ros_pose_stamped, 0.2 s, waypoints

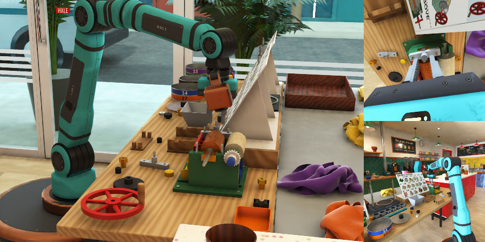R 657 -407 946, -1 0 -100, 100 -6 -1, 28. Base. Camera 762 -1933 1414, -13 95 -30, 99 14 1
pose: {position: {x: 0.6566, y: -0.4069, z: 0.9464}, orientation: {x: -0.726, y: -0.687, z: 0.001, w: 0.003}}
gripper: {position: 0.0277}
base: {forward: 0.0000, left: 0.0000, turn_left: 0.000}

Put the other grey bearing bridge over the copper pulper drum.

pose: {position: {x: 0.5927, y: -0.4035, z: 0.9531}, orientation: {x: -0.727, y: -0.687, z: -0.002, w: -0.002}}
gripper: {position: 0.0307}
base: {forward: -0.0003, left: -0.0001, turn_left: -0.001}
